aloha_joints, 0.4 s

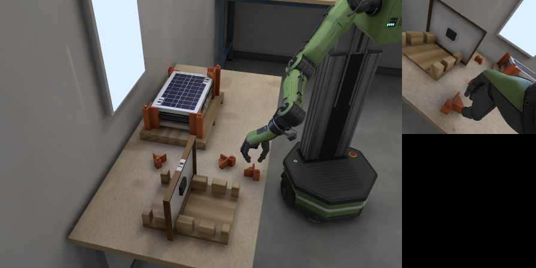R joints 27 44 58 -85 86, 463 -641 68, 6 -5 -100, -27 -96 3, 24, tips 15 27 124, 23 66 125, 7 66 125, -10 40 66. Torso joints 712. Base. Camera 1369 -973 972, -76 11 -64, 15 99 0
[0.472, 0.765, 1.005, -1.476, 1.500, 0.25, 0.015, 0.027, 0.124, 0.023, 0.066, 0.125, 0.007, 0.066, 0.125, -0.010, 0.040, 0.066, 0.712, 0.000, 0.000, 0.000]

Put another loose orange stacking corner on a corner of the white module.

[0.475, 0.738, 0.907, -1.371, 1.509, 0.25, 0.014, 0.027, 0.124, 0.023, 0.066, 0.125, 0.007, 0.065, 0.125, -0.010, 0.040, 0.066, 0.712, 0.000, 0.000, 0.000]
